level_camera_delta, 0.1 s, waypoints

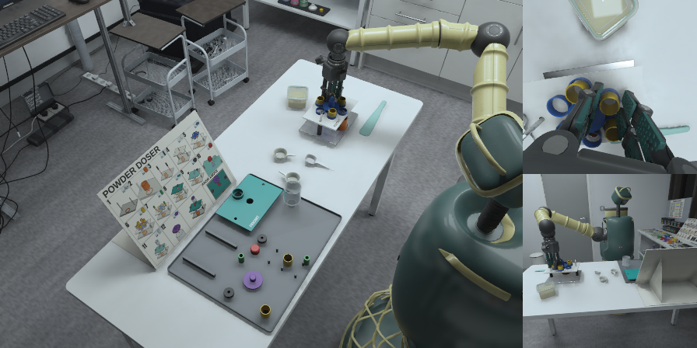R 261 1071 1369, -1 100 1, 84 0 54, 32. Base. Camera 1185, -1 75 67, 100 1 0

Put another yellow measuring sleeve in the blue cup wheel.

R500499499499500500501 B500500501
